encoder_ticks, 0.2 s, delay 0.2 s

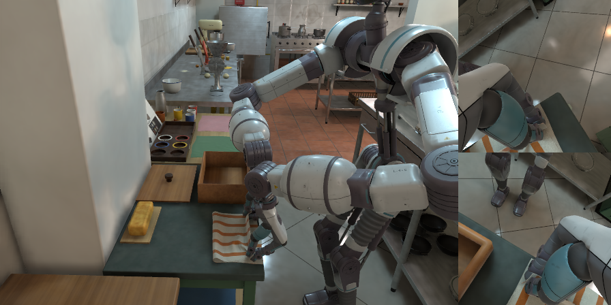R joints 77 10 -93 97 69 -85 -82, 507 151 18, 49 -9 -87, -85 15 -50, 0, tips 21 43 153, 29 58 153, 7 57 152. L joints 67 65 -79 112 70 -79 -143, 539 358 18, 50 -9 -86, 85 -15 50, 0, tips 20 -45 154, 31 -58 153, 6 -57 153. Torso joints 531. Camera 755 1120 727, -15 -89 -43, -99 16 2
2922,2167,994,3147,2830,1082,1110,0,21,43,153,29,58,153,7,57,152,2807,2791,1149,3318,2850,1148,425,0,20,-45,154,31,-58,153,6,-57,153,531

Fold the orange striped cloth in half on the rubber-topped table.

2915,2166,989,3170,2821,1078,1136,0,25,74,141,28,41,145,7,51,149,2797,2808,1148,3338,2847,1155,432,0,25,-78,140,28,-41,145,7,-50,149,531
